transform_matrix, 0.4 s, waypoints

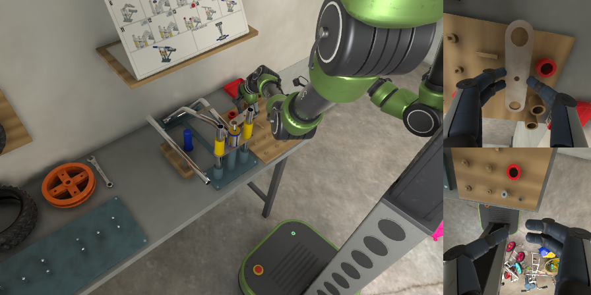R 310 -180 143, 0 0 -100, 18 -98 0, 25, tips 0 -22 130, 12 20 131, -12 20 131. L 528 -92 45, 0 0 -100, 100 -2 0, 32, tips 0 24 145, 12 -25 147, -12 -25 146. Base. Camera -62 656 960, 44 -46 -77, -69 -72 4
right matrix: 0.984 0.175 -0.003 0.310 0.175 -0.984 -0.002 -0.180 -0.004 0.001 -1.000 0.143; gripper: 0.025; thumb: 0.000 -0.022 0.130; index: 0.012 0.020 0.131; middle: -0.012 0.020 0.131
left matrix: 0.020 1.000 0.001 0.528 1.000 -0.021 0.004 -0.092 0.004 0.001 -1.000 0.045; gripper: 0.032; thumb: 0.000 0.024 0.145; index: 0.012 -0.025 0.147; middle: -0.012 -0.025 0.146
base: 0.000 0.000 0.000

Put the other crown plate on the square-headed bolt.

right matrix: 0.984 0.175 -0.003 0.309 0.175 -0.984 -0.002 -0.179 -0.003 0.002 -1.000 0.143; gripper: 0.024; index: 0.012 0.021 0.131
left matrix: 0.048 0.999 -0.023 0.495 0.999 -0.048 0.024 -0.013 0.023 -0.024 -0.999 0.188; gripper: 0.017; thumb: 0.000 0.012 0.141; index: 0.012 -0.013 0.144; middle: -0.012 -0.014 0.143
